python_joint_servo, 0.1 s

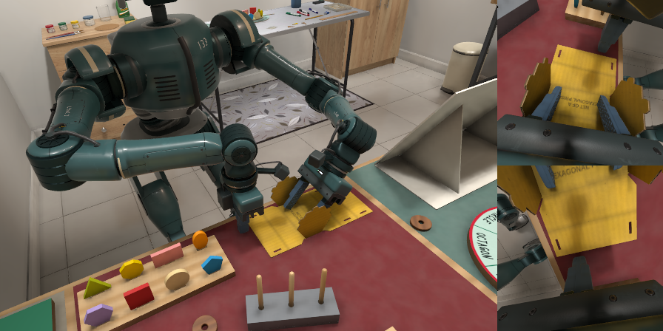R joints 89 29 -93 92 -91 89 -14, 481 -109 15, -1 -3 -100, 98 -22 0, 0. L joints 65 18 -57 68 -86 82 -62, 536 3 17, -14 -63 -76, -98 22 0, 63. Torso joints 247. Base. Camera 903 -384 554, -65 47 -60, 62 78 -6
right.servo_j([1.562, 0.506, -1.617, 1.610, -1.584, 1.552, -0.243])
right.gripper.move(0.000)
left.servo_j([1.136, 0.317, -0.998, 1.187, -1.502, 1.437, -1.075])
left.gripper.move(0.063)
torso.move(0.247)
base.move(0.000, 0.000, 0.000)

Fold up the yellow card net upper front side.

right.servo_j([1.555, 0.492, -1.620, 1.595, -1.589, 1.546, -0.246])
left.servo_j([1.124, 0.313, -1.004, 1.173, -1.508, 1.426, -1.090])
